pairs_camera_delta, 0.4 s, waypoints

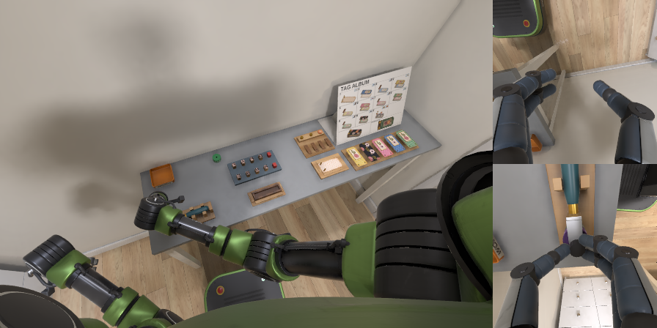R -297 199 839, 0 52 86, 37 80 -48, 12, tips 0 -14 144, 12 14 146, -12 15 146. L -546 343 715, 0 52 86, -100 6 -4, 51, tips 0 34 145, 12 -33 146, -12 -33 146. Base. Camera 922, 0 -52 -86

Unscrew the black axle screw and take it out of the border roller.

R: position x=+0 y=-2 z=-4 rotation rx=+0.0 ry=-1.3 rz=-1.6 grip=-12 thumb thumb_x=+0 thumb_y=+11 thumb_z=-4 index index_x=+0 index_y=-9 index_z=-3 middle middle_x=+0 middle_y=-9 middle_z=-3 | L: position x=+0 y=+0 z=+0 rotation rx=+0.1 ry=+0.0 rz=+0.0 grip=-1 thumb thumb_x=+0 thumb_y=+0 thumb_z=+0 index index_x=+0 index_y=+0 index_z=+0 middle middle_x=+0 middle_y=+0 middle_z=+0 | base forward=+0 left=+0 turn_left=+0.0
